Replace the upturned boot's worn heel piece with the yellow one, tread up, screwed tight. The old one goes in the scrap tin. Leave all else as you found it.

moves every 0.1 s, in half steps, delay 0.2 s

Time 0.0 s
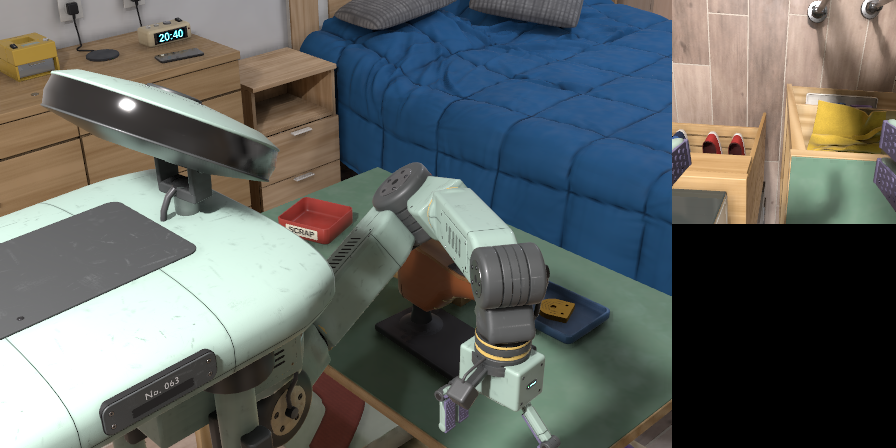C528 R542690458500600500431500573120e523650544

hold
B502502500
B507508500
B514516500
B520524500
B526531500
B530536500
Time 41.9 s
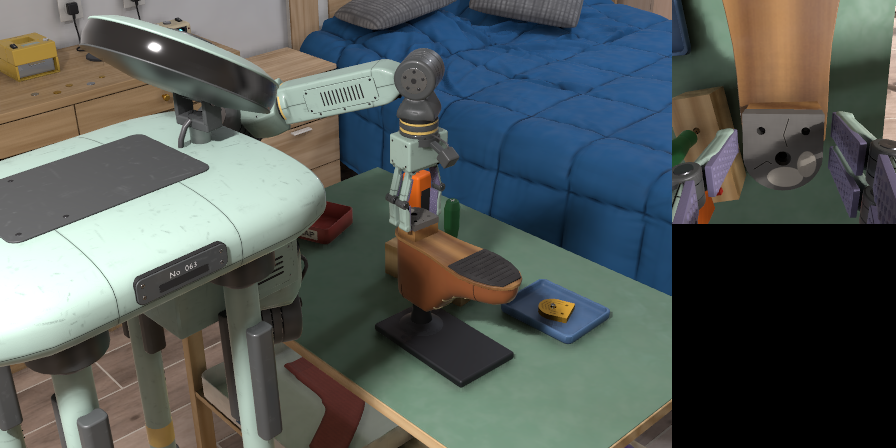C528 R529677591500600500419500441066e447647613

R500500500500500500460
R499500498500500500460
R500500500500500500490
R500500500500500500490
R500500500500500500490
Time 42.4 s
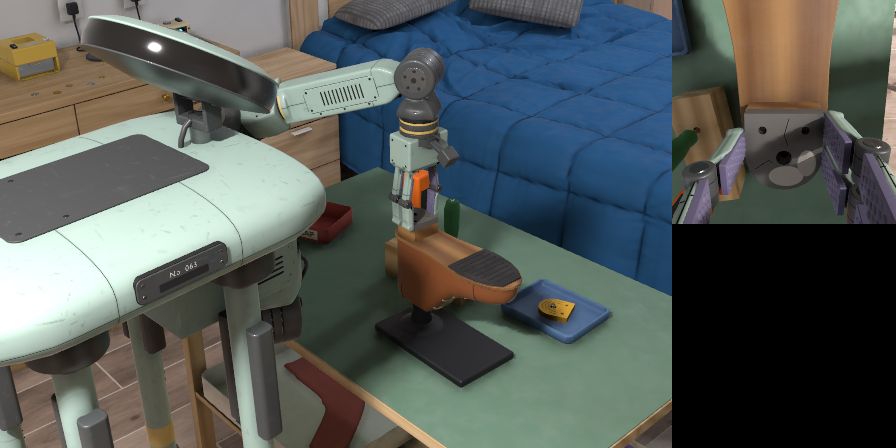C528 R529677591500600500419500441052e447647612

R500498500
R500482500
R497462505
R489446524e496478485
R480442545500498500500
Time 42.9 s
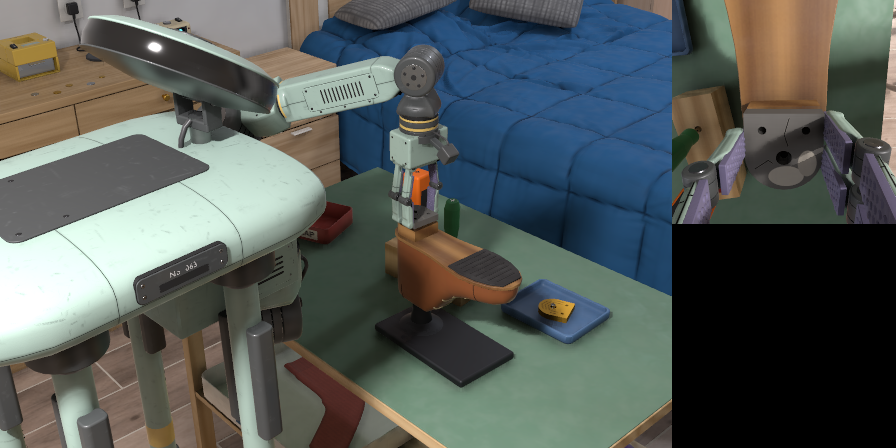C528 R528673591500600500419500441053e447646612

R469452566500496500500
R461468583501494502500
R456492592501490502500e464508493
R453510597501488502500e457510491
R453528597501488502500e458520496
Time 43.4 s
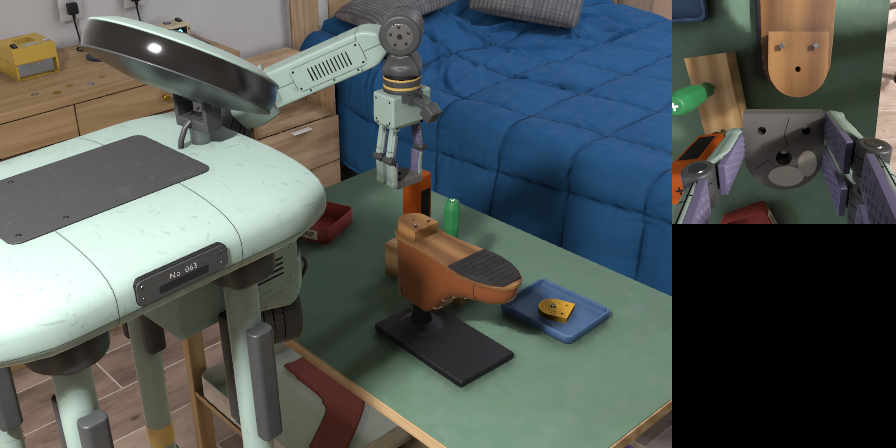C528 R520663609500600499422499438054e441645610

R454538596501488502500e458514493
R456546592503488500500e459506487
R457550589503486500500e461514490
R458556585502486499500
R460560587500488500500
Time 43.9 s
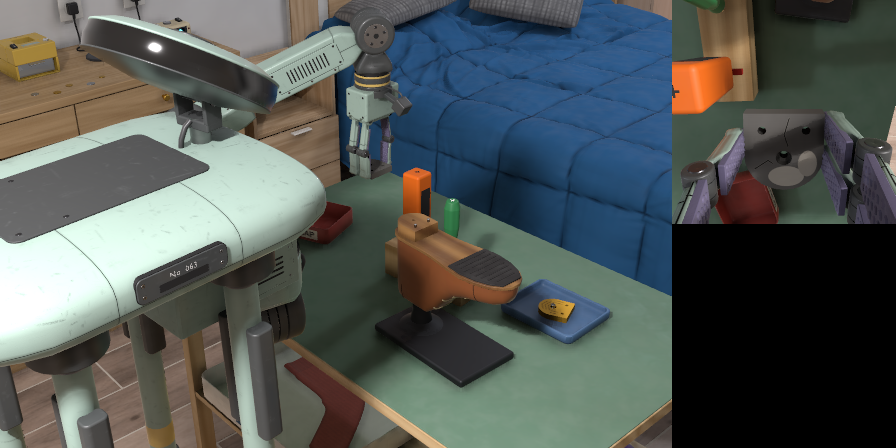C528 R509673633499600500429499429054e431649608

R460562584501488502500
R462562580503488500500
R463564579503488500500e485510497
R462568580501486502500e489506496
R461568578501486502500e495518504
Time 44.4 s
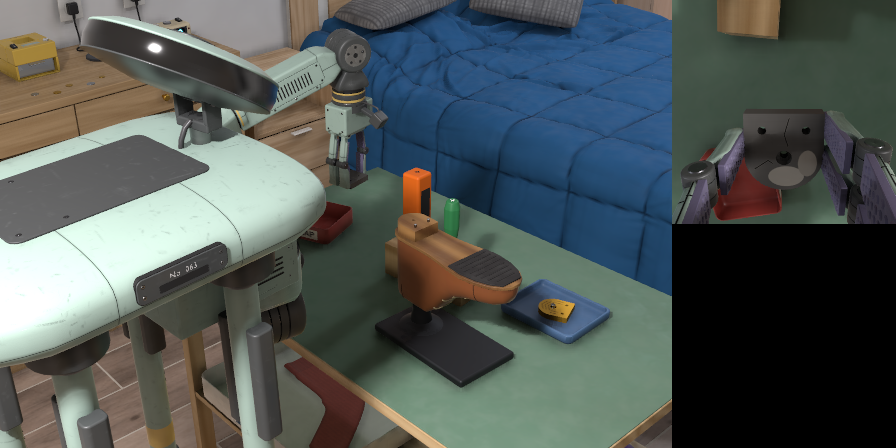C528 R499689655499600499438499422054e427657610

R464568576502488499500
R463572579502488499500
R465572577503488500500
R465572575503492500500
R467568570503494500500
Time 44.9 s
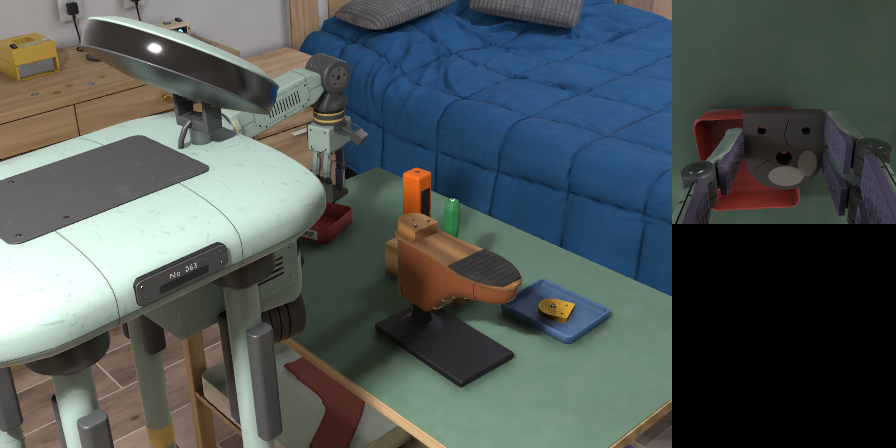C528 R489707676499600499447499415054e427664613

R473556558
R481542544
R489524524
hold
hold
